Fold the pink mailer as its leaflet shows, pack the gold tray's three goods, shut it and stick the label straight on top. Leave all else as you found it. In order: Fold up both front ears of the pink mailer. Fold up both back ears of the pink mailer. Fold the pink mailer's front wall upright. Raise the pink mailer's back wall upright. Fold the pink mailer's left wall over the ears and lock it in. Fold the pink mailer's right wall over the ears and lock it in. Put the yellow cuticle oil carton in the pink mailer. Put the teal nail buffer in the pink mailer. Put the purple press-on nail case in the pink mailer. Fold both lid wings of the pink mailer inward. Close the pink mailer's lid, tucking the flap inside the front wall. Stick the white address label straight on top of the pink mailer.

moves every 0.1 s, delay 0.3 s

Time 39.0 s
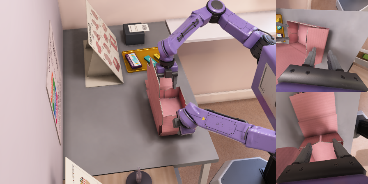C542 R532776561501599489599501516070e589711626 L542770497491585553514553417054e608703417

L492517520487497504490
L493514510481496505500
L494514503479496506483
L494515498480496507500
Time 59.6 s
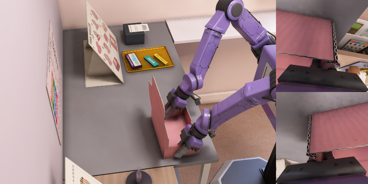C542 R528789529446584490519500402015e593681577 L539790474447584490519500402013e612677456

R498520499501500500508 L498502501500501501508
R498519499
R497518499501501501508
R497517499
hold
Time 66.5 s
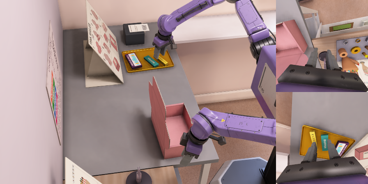C542 R529775629488598514421499438036e612686628 L542761446477597504478499402030e629689411

hold
hold
hold
hold
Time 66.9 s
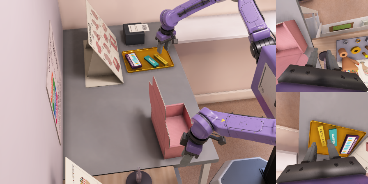C542 R532774633490599514418500442036e614686629 L542761446477597504478499402030e629689411

hold
hold
hold
hold
R500500501 L501499500
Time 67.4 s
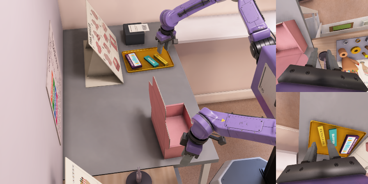C542 R532774633490598514419500442036e614686629 L542761446477597504478499402030e629689411

L502499499
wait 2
L500499500
hold
R500501500
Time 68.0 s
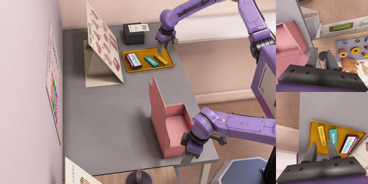C542 R532774633490598514419500442036e614686629 L542760446477597504478499402030e630688411

R499512502 L500500500
R498527504e490511505
R497535505e488515506
R497533504e488514505
R497527503e490511503
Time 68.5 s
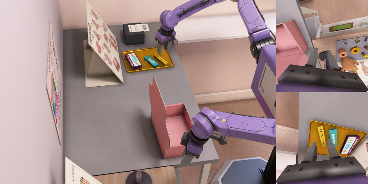C542 R531778633490598514419500442036e612687629 L542760446477597504478499402030e630688411

R498522502e491509502
R499515502e494507502
R499508501
hold
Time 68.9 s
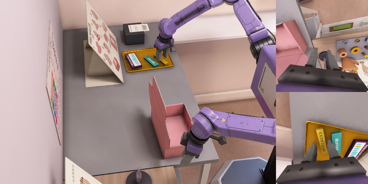C542 R530789635490598514419500442036e608692631 L542760446477597504478499402030e630688411

hold
R500499500500500500497
hold
R500499500500500500497
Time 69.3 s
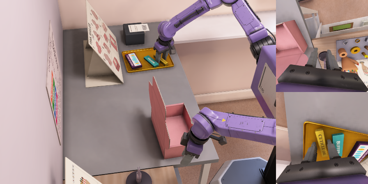C542 R530791635490598514419500442036e607693631 L542760446477597504478499402030e630688411

hold
R500500500500500500497
hold
R500500500500500500497
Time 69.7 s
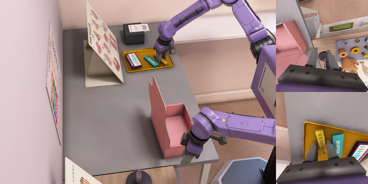C542 R530791635490598514419500442030e607693631 L542760446477597504478499402030e630688411

hold
R500500500500500500497
hold
R500500500500500500497
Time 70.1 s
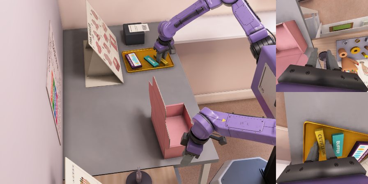C542 R530791635490599514419500442024e607693631 L542760446477597504478499402030e630688411

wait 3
R500485500
R500472496
R497471478500496500500e506487492
R494481457500491500500e497489487
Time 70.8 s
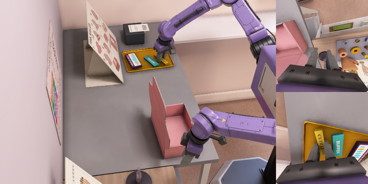C542 R530791635490599514419500442020e607693631 L542760446477597504478499402030e630688411

R490489444500488500500e490490483
R489491440500487500500e487490480
R489492440500488500500e485492479
R490491440500488500500e485493478
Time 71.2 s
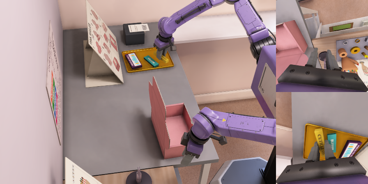C542 R529782625489598513423500437020e608688626 L542760446477597504478499402030e630688411

R492491440499488500500e485494477
R493490440499487500500e487494476
R496490440499487500500e489493476
R499489441500488500500e490493477
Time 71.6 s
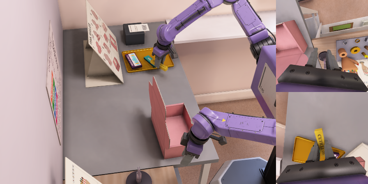C542 R525779603487598512434501425020e602685618 L542760446477597504478499402030e630688411

R503488442500489500500e493493477
R507487442500489500500e495492477
R511487443499489500500e498492477
R514486443499489500500e499491478
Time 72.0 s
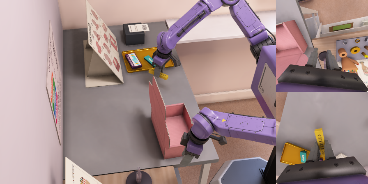C542 R524775581485598510446501416020e598682608 L542760446477597504478499402030e630688411

R517486443499489500500e500491477
R518486443500488500500e500492476
R518486443500488500500e500493475
R517486443499489500500e499495474
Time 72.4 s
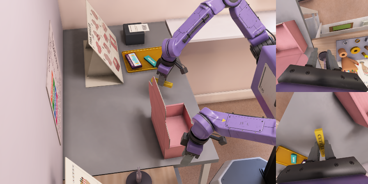C542 R528770560484598508459500409020e598679600 L542760446477597504478499402030e630688411

R516487443499489500500e499496474
R516489444499487500500e497499473
R513495444500482500500e492504474
R509502445500477500500
